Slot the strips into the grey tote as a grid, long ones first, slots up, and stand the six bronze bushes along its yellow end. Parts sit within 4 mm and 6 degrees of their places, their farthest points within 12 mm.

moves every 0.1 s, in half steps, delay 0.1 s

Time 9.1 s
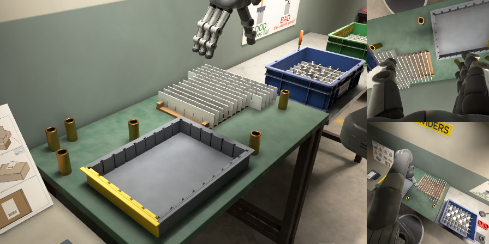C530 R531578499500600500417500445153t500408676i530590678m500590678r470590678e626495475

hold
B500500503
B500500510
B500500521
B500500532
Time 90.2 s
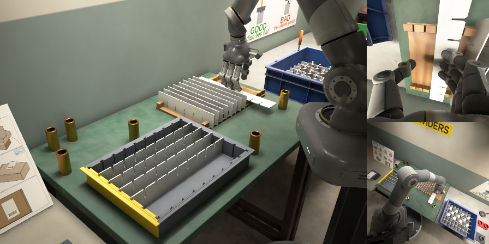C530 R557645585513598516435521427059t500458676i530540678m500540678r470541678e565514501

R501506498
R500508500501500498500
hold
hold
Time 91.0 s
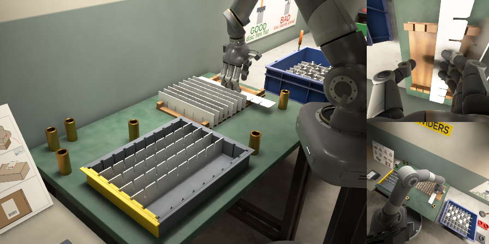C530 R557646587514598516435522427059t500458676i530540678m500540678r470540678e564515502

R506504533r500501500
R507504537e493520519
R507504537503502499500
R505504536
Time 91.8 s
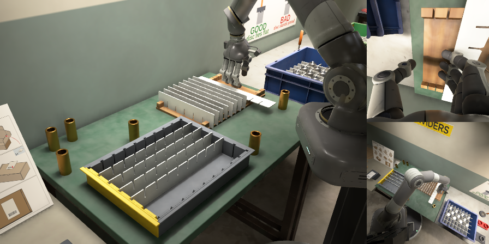C530 R560647600515597517435522427059t500458676i530541678m500540678r470541678e564522509

R503494503
R500488500
R494486493
R488486487
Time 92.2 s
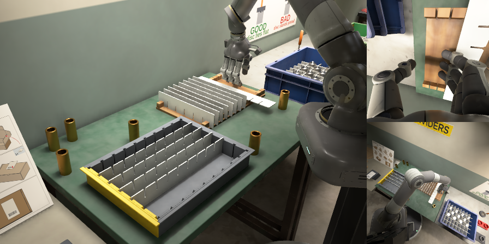C530 R560645600515597517435522427059t500458676i530541678m500540678r470541678e565521508

R481488477
R475494471
R475500471
R479506477
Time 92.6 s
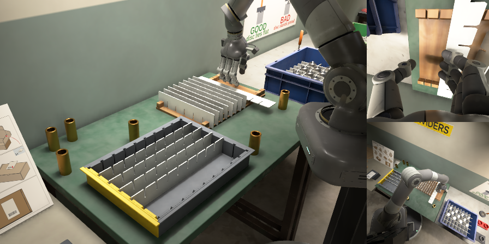C530 R555643594515597517435523427059t500458676i530541678m500540678r470541678e563518504

R490506487
hold
R500500500
hold
Rt500495500i500504499m500504500r500504500
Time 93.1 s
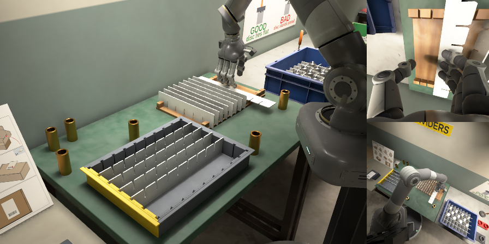C530 R553644593515597517435523427059t500458676i530541678m500540678r470541678e562518504

R501500496497500503500t500487500i500512499m500513500r500512500
R502502494496500505500t500479500i500520500m500521500r500520500
R503502493496500505500t500476500i500523500m500524500r500524500
R501502492494500504500
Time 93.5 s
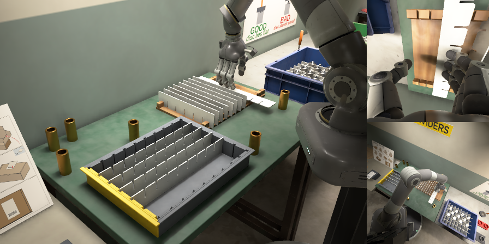C530 R554645592512598515435519427096t500441676i530559678m500559678r470559678e564518504

R503502493t500489500
R503502493497500503500
R501502492496500505500r500501500
R503502493494500504500
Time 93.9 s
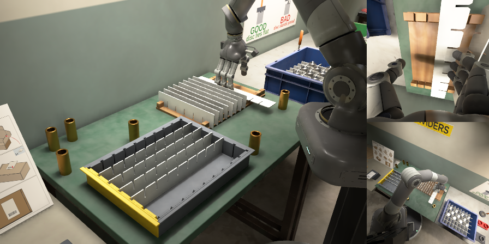C530 R554645590510599511434515426114t500431676i530567678m500568678r470568678e566517505

R504502491494500504500
R504502491496500505500
R503502493496500505500
R503502493496500505500
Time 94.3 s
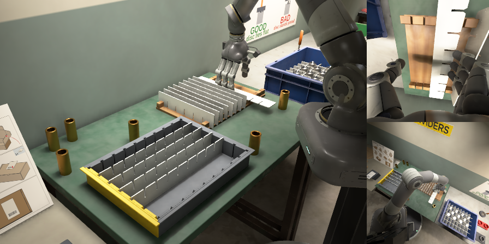C530 R555645588507599508434510426115t500430676i530567678m500568678r470568678e568517506

R503502493495500502500
R503502493495500502500
R501502492496500505500
R501504492496500505500
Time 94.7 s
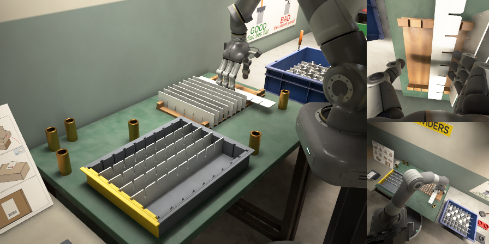C530 R555646586504600504433506426115t500430676i530567678m500568678r470568678e570517507

R503502493496500505500
R503502493494500504500
R503502493494500504500
R503504493
